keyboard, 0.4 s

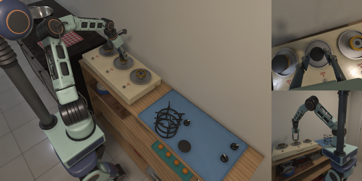R -86 815 1040, 28 93 24, 65 0 -76, 56. Base. Camera 980, 1 76 65, 100 -1 0

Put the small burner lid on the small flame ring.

> f12 x9
